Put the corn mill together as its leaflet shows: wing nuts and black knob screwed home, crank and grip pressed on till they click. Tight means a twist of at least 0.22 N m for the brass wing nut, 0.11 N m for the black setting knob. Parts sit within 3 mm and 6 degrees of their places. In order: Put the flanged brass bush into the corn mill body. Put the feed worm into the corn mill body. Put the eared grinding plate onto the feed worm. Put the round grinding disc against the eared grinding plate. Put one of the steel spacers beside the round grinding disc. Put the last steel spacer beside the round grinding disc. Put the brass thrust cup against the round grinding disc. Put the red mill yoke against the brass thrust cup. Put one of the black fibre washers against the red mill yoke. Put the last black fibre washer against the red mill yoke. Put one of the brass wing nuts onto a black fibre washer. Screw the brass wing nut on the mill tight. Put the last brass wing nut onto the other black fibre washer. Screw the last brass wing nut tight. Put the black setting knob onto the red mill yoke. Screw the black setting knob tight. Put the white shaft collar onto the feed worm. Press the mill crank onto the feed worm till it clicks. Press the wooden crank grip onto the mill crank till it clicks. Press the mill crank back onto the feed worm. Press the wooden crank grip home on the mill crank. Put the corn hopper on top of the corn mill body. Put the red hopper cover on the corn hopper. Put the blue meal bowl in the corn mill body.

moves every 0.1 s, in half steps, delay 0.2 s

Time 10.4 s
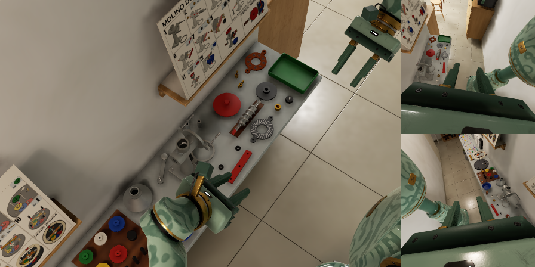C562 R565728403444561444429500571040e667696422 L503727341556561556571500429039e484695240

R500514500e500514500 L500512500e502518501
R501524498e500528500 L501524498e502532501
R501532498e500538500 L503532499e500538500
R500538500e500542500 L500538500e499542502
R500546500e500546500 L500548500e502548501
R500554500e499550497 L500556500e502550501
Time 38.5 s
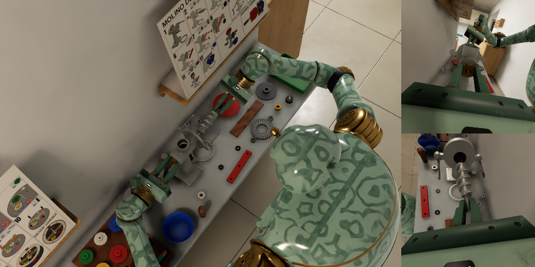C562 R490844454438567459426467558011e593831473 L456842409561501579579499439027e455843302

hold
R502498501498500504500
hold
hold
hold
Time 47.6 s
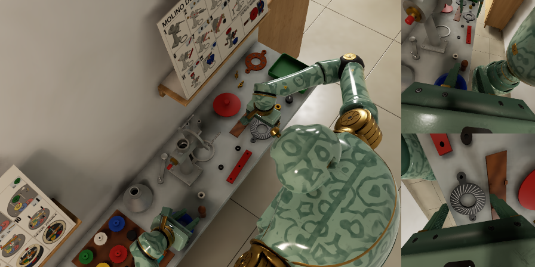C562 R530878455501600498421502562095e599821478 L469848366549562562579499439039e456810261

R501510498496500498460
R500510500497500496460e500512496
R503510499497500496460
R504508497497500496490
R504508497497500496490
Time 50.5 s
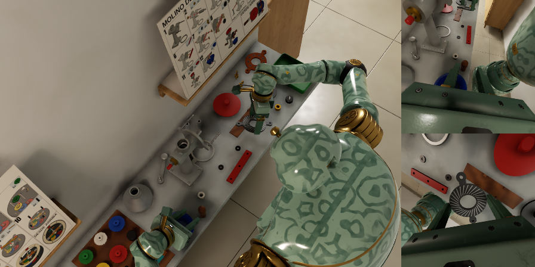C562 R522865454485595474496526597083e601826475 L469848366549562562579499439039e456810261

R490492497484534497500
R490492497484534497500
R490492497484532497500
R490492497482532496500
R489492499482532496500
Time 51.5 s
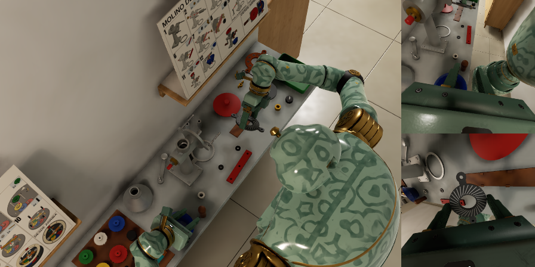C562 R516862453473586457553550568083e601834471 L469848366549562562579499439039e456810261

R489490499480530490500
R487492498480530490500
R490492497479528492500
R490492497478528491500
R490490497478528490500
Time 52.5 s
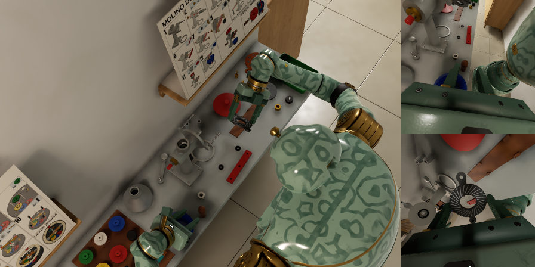C562 R510858452462573444585552510083e597843465 L469848366549562562579499439039e456810261

R489490499477526489500
R489492499477526489500
R489492499476526486500e486520482
R489490499476524486500
R490490497476522486500
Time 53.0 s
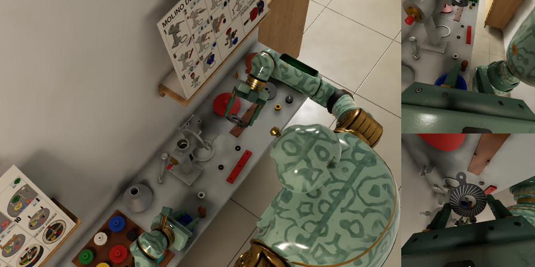C562 R507856452455565438589538475083e593848460 L469848366549562562579499439039e456810261

R492492498474522485500
R491492500474522485500
R489490499474522485500
R490490497472520484500
R490490497472518484500
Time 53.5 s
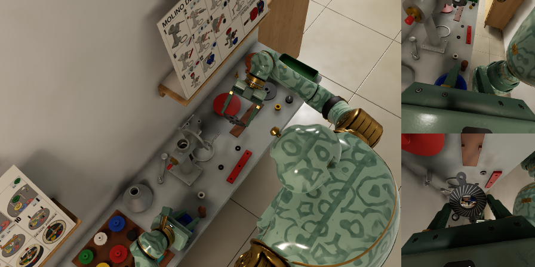C562 R504854452451557434586518452083e591851458 L469848366549562562579499439039e456810261

R489490499472518484500
R489490499472518484500
R492490498471518482500e480514482
R492490498471516482500
R489490499473516483500
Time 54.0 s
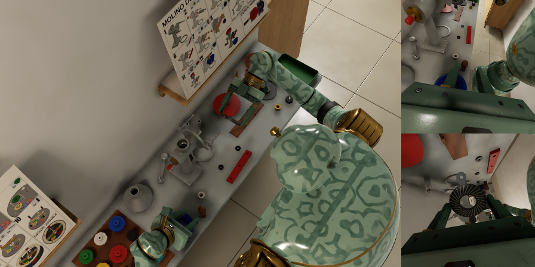C562 R501852452447546429575487435083e585855453 L469848366549562562579499439039e456810261

R489490499472516484500
R492490498470514483500
R492492498469512481500
R489490499469512481500
R489490499469512481500
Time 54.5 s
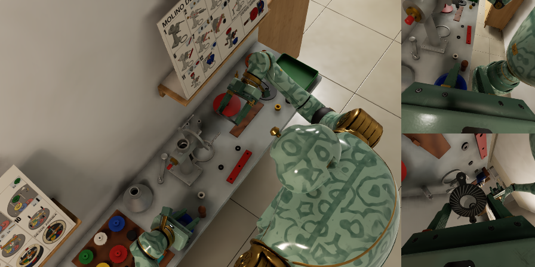C562 R499850451445537426563460433083e582857450 L469848366549562562579499439039e456810261

R492490498469512481500
R492490498471512482500
R491490500469510481500
R491490500469508481500
R491490500469508481500e477504484
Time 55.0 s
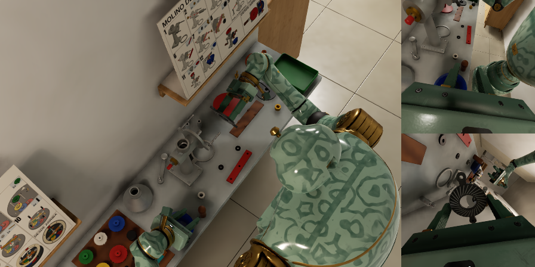C562 R495847451442526423543429444083e576858447 L469848366549562562579499439039e456810261

R489490499469508481500
R490490497469506481500
R492490498469506481500
R491490500469506481500
R491490500467504480500
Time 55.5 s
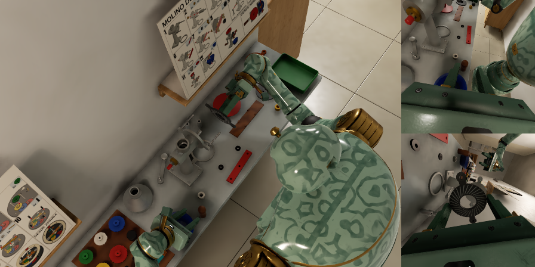C562 R493845451441514421524409465083e571859443 L469848366549562562579499439039e456810261

R491490500467504480500
R491490500470504479500
R490490497469504481500
R484490488476504486500
R477494478483502490500
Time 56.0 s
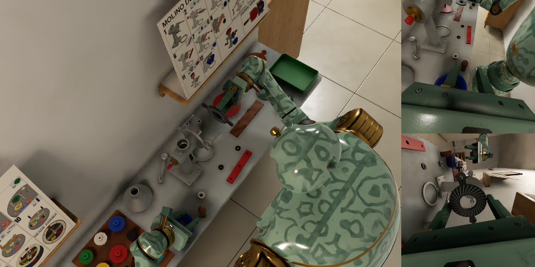C562 R490843451440505420506401490083e567859440 L469848366549562562579499439039e456810261

R477496474492500494500
R482498478e480504477
R490498484e486502482
R495498493
R499498497
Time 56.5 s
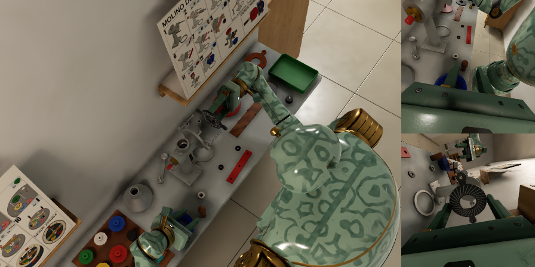C562 R485842446439501421499400500083e561860434 L469848366549562562579499439039e456810261

hold
hold
R499498497
R495496493497500501500
R491496491
R492496489
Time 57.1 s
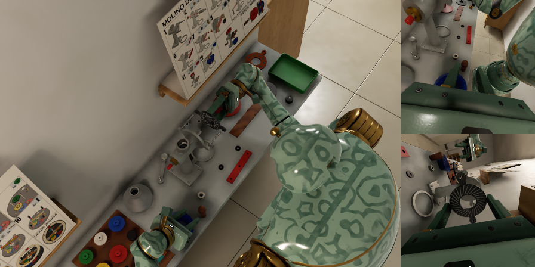C562 R484842445439500421499400501083e561860433 L469848366549562562579499439039e456810261

R494498490
R495498491
R496498494
R496498494
hold
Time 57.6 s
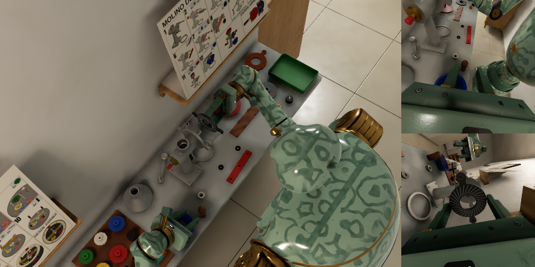C562 R482842443439500421499400501083e559860431 L469848366549562562579499439039e456810261

hold
hold
R496498494
R490498484
R484498477
R480498473
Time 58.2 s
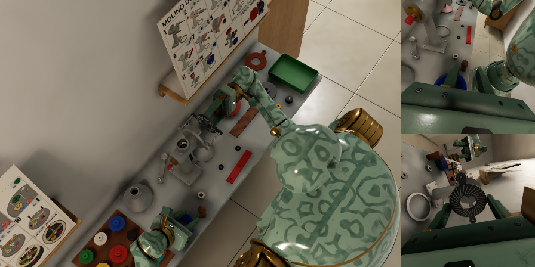C562 R481842442439500421499400501083e558860430 L469848366549562562579499439039e456810261

R480498473
R480498473
R478500472
R480500473
R485500480
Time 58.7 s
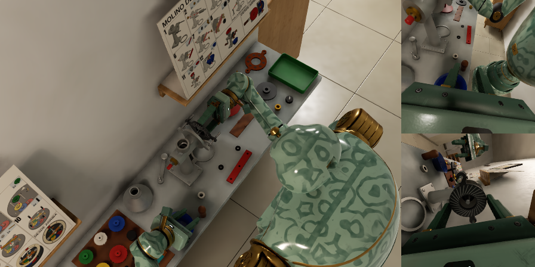C562 R476841435439500421499400501083e556861426 L469848366549562562579499439039e456810261

R490498484
R492500489
R495500493
R498498495
hold
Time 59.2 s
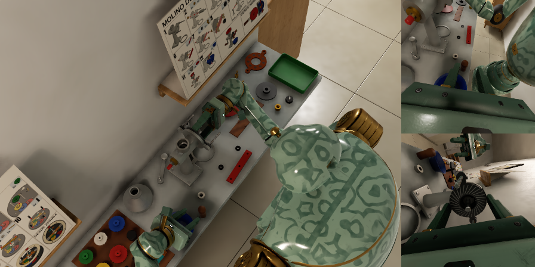C562 R472842430439499421500400501083e554861422 L469848366549562562579499439039e456810261

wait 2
R501498498
R501500498500500500512
hold
R502498501
R502498501
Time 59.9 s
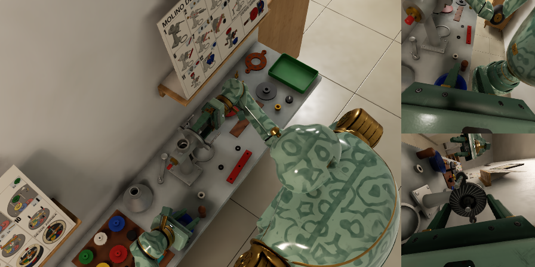C562 R472842430439500421499400501095e554861422 L469848366549562562579499439039e456810261

R504500502
R507500508
R515498519
R527498535
R539498548e518500531
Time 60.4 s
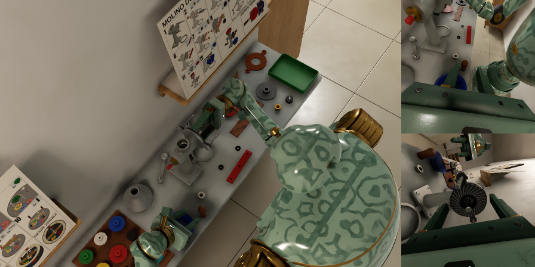C562 R473842431439500421499400501095e555861424 L469848366549562562579499439039e456810261

R542498551
R537498547
R528498534
R519498520
R509498509
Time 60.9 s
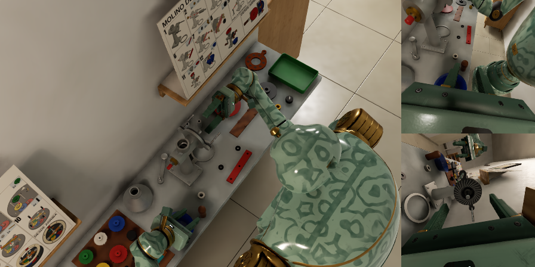C562 R482842443439500421499400501095e560860432 L469848366549562562579499439039e456810261

hold
hold
R508504506510498503500
R518508513522496504500
R525512521531494506500
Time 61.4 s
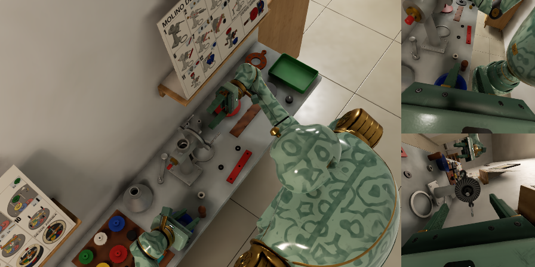C562 R484842445439500421499400500095e561860434 L469848366549562562579499439039e456810261

R526514524534492508500
R528516525537492507500
R529516523537492507500
R530514525537492507500
R530514525537492507500
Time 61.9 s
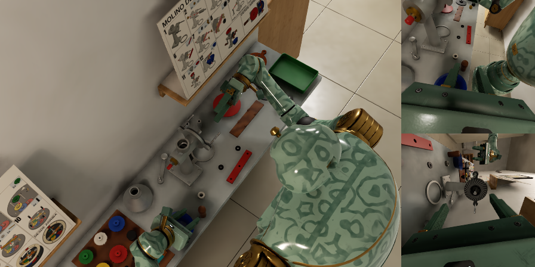C562 R490845450443518420506404474095e568858444 L469848366549562562579499439039e456810261

R529514527537492507500
R527514526537492507500
R527514526537490507500e527484526
R529516527537488507482
R529514527535488506500
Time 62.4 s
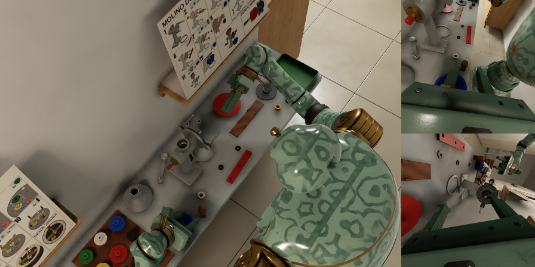C562 R497849458446541426515419444095e577853453 L469848366549562562579499439039e456810261

R529514527536486504475
R530514525534484503500
R529512527534482503486
R531514528533482500500
R531514528531480500500
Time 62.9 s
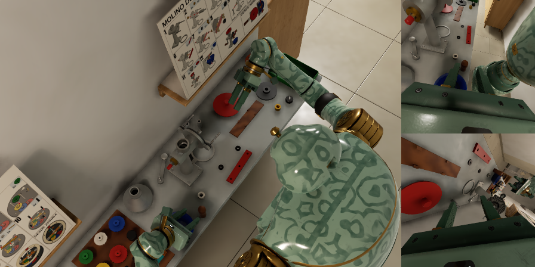C562 R506854466453563438529445422043e587847462 L469848366549562562579499439039e456810261

R532512526531478500500
R529512527531476500500
R529512527529476499500
R531512528529476496500
R531512528529476496500
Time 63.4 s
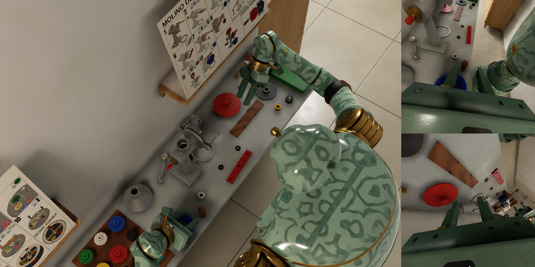C562 R514858474464579451546469417042e594838469 L469848366549562562579499439039e456810261

R531512528529476496500
R531512528527474495500
R531510528527474495500e514476511
R531510528526474492500e515478510
R531510528526472492500e515468514
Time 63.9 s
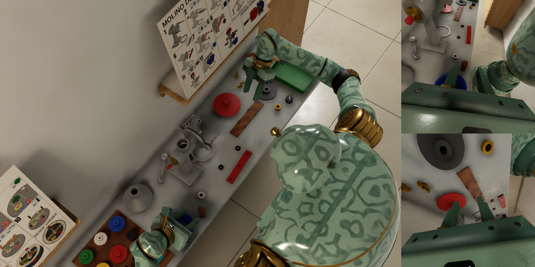C562 R522862482477591466565488425042e599831473 L469848366549562562579499439039e456810261

R530510530524472492500e519460516
R533510529523472489500
R533510529523472489500
R531510528523472489500
R528512529523472489500
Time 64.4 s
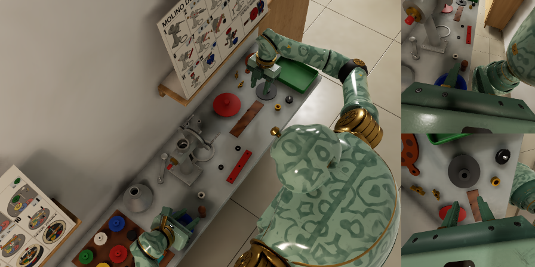C562 R530865490491598483582498443042e603822476 L469848366549562562579499439039e456810261

R527514526520474490500
R516522517513484495500e510488503
R507526508505494498500
R502520501
R501512498
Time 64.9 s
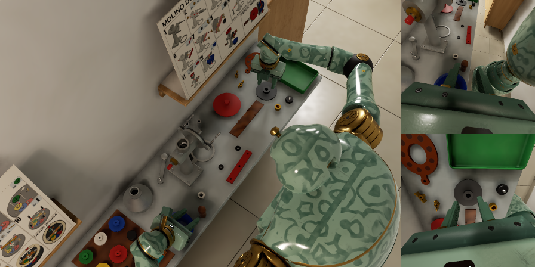C562 R536869496500600499592499460042e606819477 L469848366549562562579499439039e456810261

R501504498502500501500
hold
R500498500
hold
hold
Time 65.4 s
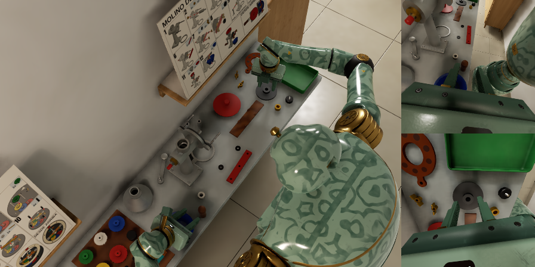C562 R536872496500600500592500461042e606820477 L469848366549562562579499439039e456810261

hold
R500516500
R502530501
R502530501
R500518500
R501510498
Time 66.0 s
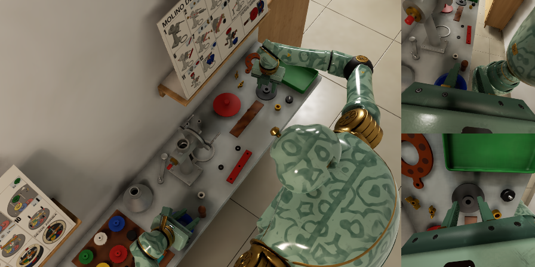C562 R536876496500600499592500461042e606821476 L469848366549562562579499439039e456810261

hold
hold
R500498500500500500460
R500498500500500500460
R500498500500500500460
